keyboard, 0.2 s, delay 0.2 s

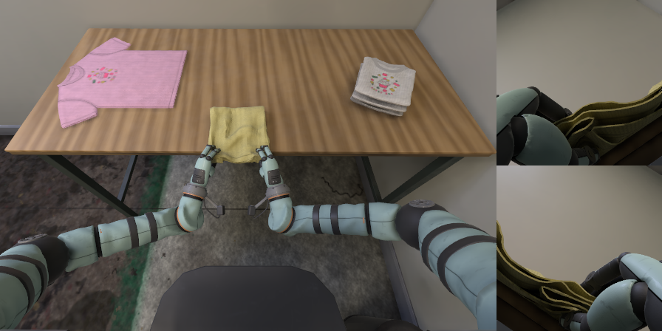R 33 547 371, -30 37 88, 1 -92 39, 3, tips 13 32 104, 17 48 105, 4 48 105. L -93 546 372, 32 37 87, 0 92 -39, 3, tips 13 -31 104, 17 -46 106, 4 -48 105. Base. Head 0 52. Camera 557, 0 86 52, 100 0 0

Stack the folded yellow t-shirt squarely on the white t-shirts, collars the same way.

R> r8 w3 k1 x3 L> r7 w4 k1 x3 thumb 0 -1 -1
